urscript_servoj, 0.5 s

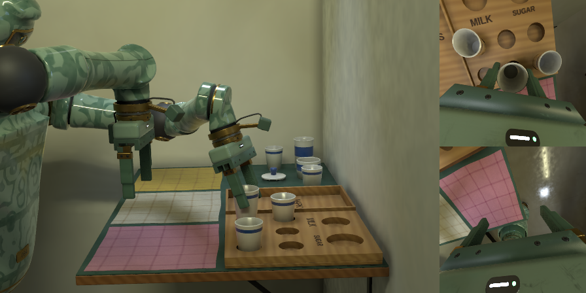R joints 131 32 -101 112 -100 103 -134, 457 -106 167, 0 0 -100, 0 -100 0, 110. L joints 92 13 -66 79 96 -113 77, 649 37 96, 33 -10 -94, -32 -95 -1, 53. Torso joints 195. Base. Camera 773 -1188 467, -14 97 -21, 99 14 -4
servoj([2.2942, 0.5514, -1.7598, 1.9603, -1.7473, 1.7897, -2.3448]) # right
rq_move(0) # right
servoj([1.6125, 0.2275, -1.1563, 1.3776, 1.6771, -1.9716, 1.3363]) # left
rq_move(132) # left
set_torso([0.195])
set_base([0.000, 0.000, 0.0000])

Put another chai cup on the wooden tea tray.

servoj([1.5911, 0.2036, -1.1644, 1.3557, 1.6334, -1.9379, 1.3220]) # left
rq_move(138) # left
set_base([0.000, 0.000, -0.0003])
